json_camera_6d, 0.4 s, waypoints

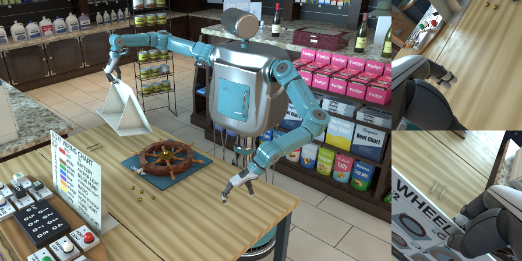R -434 -275 1957, 32 73 61, -76 58 -29, 0, tips 15 41 124, 21 52 124, 3 52 125. L 168 262 1362, 3 88 47, 97 -14 20, 96, tips 15 11 123, 21 -104 125, 4 -104 125. Base. Camera 991, -3 -88 -47
{"right": {"position": [-0.434, -0.275, 1.957], "rotation": [0.560, 0.374, -0.740, -0.765, 0.577, -0.287], "gripper": 0.000, "thumb": [0.015, 0.041, 0.124], "index": [0.021, 0.052, 0.124], "middle": [0.003, 0.052, 0.125]}, "left": {"position": [0.168, 0.262, 1.362], "rotation": [-0.242, -0.447, 0.861, 0.970, -0.136, 0.202], "gripper": 0.096, "thumb": [0.015, 0.011, 0.123], "index": [0.021, -0.104, 0.125], "middle": [0.004, -0.104, 0.125]}, "base": [0.000, 0.000, 0.000]}

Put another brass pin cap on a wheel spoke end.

{"right": {"position": [-0.441, -0.248, 1.958], "rotation": [0.692, 0.321, -0.647, -0.665, 0.632, -0.398], "gripper": 0.000, "thumb": [0.018, 0.076, 0.104], "index": [0.019, 0.029, 0.111], "middle": [0.005, 0.040, 0.118]}, "left": {"position": [0.168, 0.262, 1.362], "rotation": [-0.241, -0.444, 0.863, 0.970, -0.144, 0.197], "gripper": 0.096, "thumb": [0.015, 0.011, 0.123], "index": [0.021, -0.104, 0.125], "middle": [0.004, -0.105, 0.125]}, "base": [0.000, -0.001, 0.000]}
